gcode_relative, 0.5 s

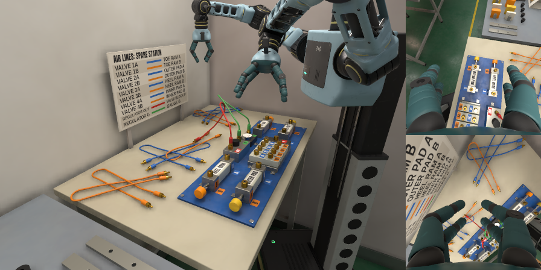R 522 -322 351, 1 -9 -100, -99 -13 0, 27, tips 19 -22 131, 19 22 131, -19 21 131, -19 -21 131. L 346 202 314, 22 60 -77, 94 -35 0, 112, tips 19 66 131, 19 -66 131, -19 -66 131, -19 66 131. Base. Camera 506 908 495, 1 -92 -40, -100 -1 -2

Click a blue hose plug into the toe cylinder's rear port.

T1 G91 G1 X-2.0 Y-32.8 Z-108.0 A28.7 B2.4 C-11.8 S27.0
T2 G91 G1 X-0.1 Y-0.7 Z0.2
